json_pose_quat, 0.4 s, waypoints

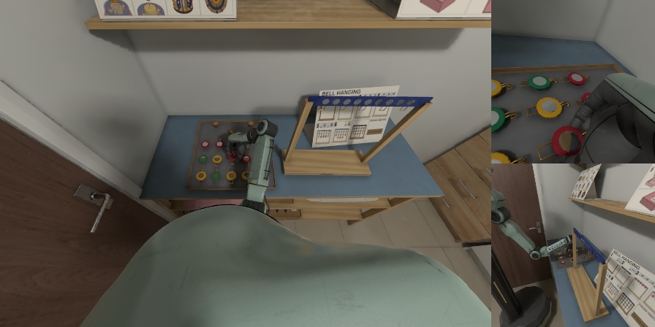R 592 -123 849, -14 30 -94, 88 47 2, 27, tips 19 23 148, 20 86 150, 8 52 85, -14 48 76. Base. Camera 97 -23 1549, 51 -18 -84, -33 -94 0
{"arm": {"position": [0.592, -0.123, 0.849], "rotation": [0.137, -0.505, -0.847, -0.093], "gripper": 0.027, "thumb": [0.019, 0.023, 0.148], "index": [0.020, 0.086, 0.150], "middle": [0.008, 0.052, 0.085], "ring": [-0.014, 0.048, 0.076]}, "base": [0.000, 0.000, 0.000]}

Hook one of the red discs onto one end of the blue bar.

{"arm": {"position": [0.543, -0.170, 0.903], "rotation": [-0.005, -0.495, -0.861, -0.121], "gripper": 0.012, "thumb": [0.020, 0.034, 0.147], "index": [0.021, 0.074, 0.148], "middle": [0.008, 0.052, 0.078], "ring": [-0.014, 0.049, 0.071]}}
